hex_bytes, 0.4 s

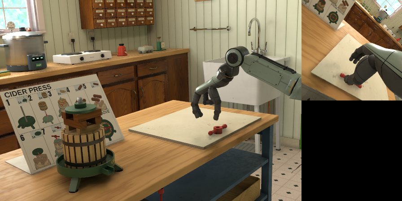R 203 382 1353, 0 100 0, -74 1 67, 59, tips 19 17 149, 31 95 150, 8 95 149, -13 48 79. Base. Camera 482, -1 23 97, 100 5 0

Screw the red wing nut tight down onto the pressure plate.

5B675F9628008008007D0800800800800800800800800800800800800800800800
